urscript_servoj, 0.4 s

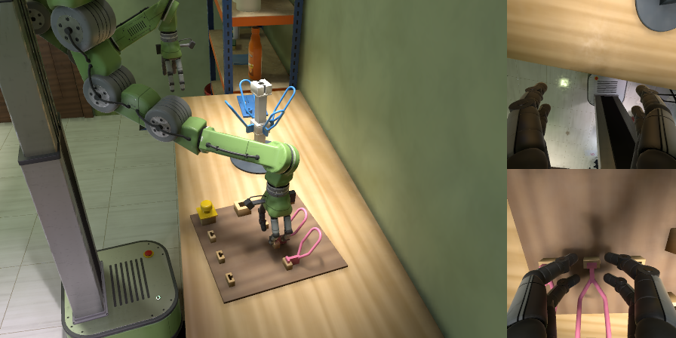R joints 38 13 44 29 146 106 18, 472 -504 861, -3 0 -100, -2 100 0, 38, tips 19 -27 147, 18 27 146, -18 27 146, -18 -26 146. L joints -2 -61 92 86 108 162 -160, 341 186 1046, 0 0 -100, 0 -100 0, 126, tips 18 74 147, 18 -74 147, -18 -74 147, -18 74 147. Torso joints 808. Base. Camera 102 -1337 1737, 28 76 -59, 94 -33 1
servoj([0.6570, 0.2301, 0.7722, 0.5019, 2.5427, 1.8445, 0.3115]) # right
rq_move(178) # right
set_thumb([0.019, -0.027, 0.147]) # right
set_index([0.018, 0.027, 0.146]) # right
set_middle([-0.018, 0.027, 0.146]) # right
set_ring([-0.018, -0.026, 0.146]) # right
servoj([-0.0394, -1.0623, 1.6130, 1.5025, 1.8785, 2.8266, -2.7947]) # left
rq_move(0) # left
set_thumb([0.018, 0.074, 0.147]) # left
set_index([0.018, -0.074, 0.147]) # left
set_middle([-0.018, -0.074, 0.147]) # left
set_ring([-0.018, 0.074, 0.147]) # left
set_torso([0.808])
set_base([0.000, 0.000, 0.0000])

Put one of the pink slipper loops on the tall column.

servoj([0.6386, 0.2952, 0.7023, 0.4751, 2.5552, 1.8004, 0.3518]) # right
set_ring([-0.018, -0.027, 0.146]) # right
servoj([-0.0396, -1.0611, 1.6131, 1.5008, 1.8784, 2.8267, -2.7946]) # left
set_base([0.000, 0.000, 0.0002])
